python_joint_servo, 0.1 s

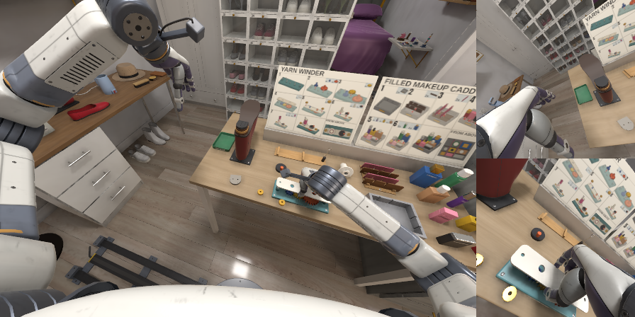R joints 24 44 -40 126 17 -93 64, 477 -218 67, 0 0 -100, 97 -25 0, 28, tips 15 17 124, 15 74 126, 7 45 63, -10 42 56, -22 42 51. L joints 96 45 -65 106 70 -97 54, 565 191 385, 0 0 -100, -100 0 0, 96, tips 15 12 123, 21 -106 124, 4 -106 125, -13 -107 122, -28 -104 102. Torso joints 681. Base. Camera 129 6 611, 67 5 -74, 7 -100 0
right.servo_j([0.416, 0.769, -0.705, 2.205, 0.298, -1.624, 1.112])
right.gripper.move(0.028)
right.move_thumb(0.015, 0.017, 0.124)
right.move_index(0.015, 0.074, 0.126)
right.move_middle(0.007, 0.045, 0.063)
right.move_ring(-0.010, 0.042, 0.056)
right.move_little(-0.022, 0.042, 0.051)
left.servo_j([1.668, 0.793, -1.138, 1.848, 1.215, -1.691, 0.951])
left.gripper.move(0.096)
left.move_thumb(0.015, 0.012, 0.123)
left.move_index(0.021, -0.106, 0.124)
left.move_middle(0.004, -0.106, 0.125)
left.move_ring(-0.013, -0.107, 0.122)
left.move_little(-0.028, -0.104, 0.102)
torso.move(0.681)
base.move(0.000, 0.000, 0.000)

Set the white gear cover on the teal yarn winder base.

right.servo_j([0.412, 0.766, -0.720, 2.201, 0.279, -1.620, 1.107])
right.gripper.move(0.013)
right.move_thumb(0.016, 0.035, 0.121)
right.move_index(0.017, 0.055, 0.122)
right.move_ring(-0.011, 0.042, 0.056)
right.move_little(-0.022, 0.042, 0.050)
